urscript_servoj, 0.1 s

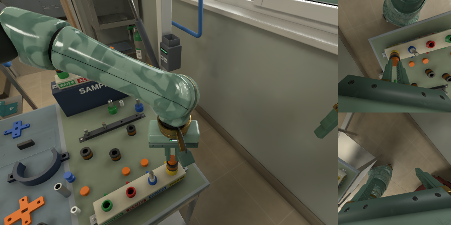R joints 98 74 -75 115 145 -131 90, 406 -370 1078, 0 0 -100, -1 -100 0, 110. L joints 115 13 -113 111 123 -79 120, 382 17 968, 0 1 -100, -9 100 1, 13. Torso joints 325. Base. Head 5 45. Camera 153 7 1364, 70 6 -71, 9 -100 0
servoj([1.7184, 1.2940, -1.3162, 2.0117, 2.5277, -2.2881, 1.5724]) # right
rq_move(0) # right
servoj([2.0074, 0.2195, -1.9753, 1.9390, 2.1383, -1.3761, 2.1000]) # left
rq_move(226) # left
set_torso([0.325])
set_base([0.000, 0.000, 0.0000])
set_head([0.0865, 0.7848])

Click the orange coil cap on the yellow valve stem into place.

servoj([1.7183, 1.2936, -1.3163, 2.0108, 2.5272, -2.2880, 1.5718]) # right
servoj([2.0465, 0.2295, -1.9530, 1.9324, 2.1991, -1.4031, 2.0815]) # left
set_base([0.000, 0.000, 0.0003])
